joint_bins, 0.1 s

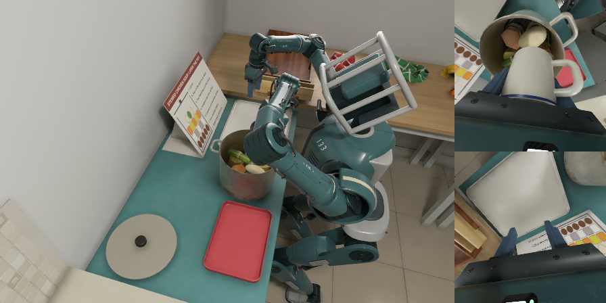R joints 121 61 -97 108 -69 104 -114, 398 -282 235, 0 1 -100, 29 96 1, 57. L joints 132 11 -91 111 119 -94 132, 310 7 253, 23 18 -96, -58 82 1, 81. Torso joints 259. Base. Camera 252 782 985, 16 -67 -73, -97 -26 3

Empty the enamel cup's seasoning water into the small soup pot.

128 128 128 128 128 128 128 133 125 125 129 122 130 130 127 156 128 128 128 128
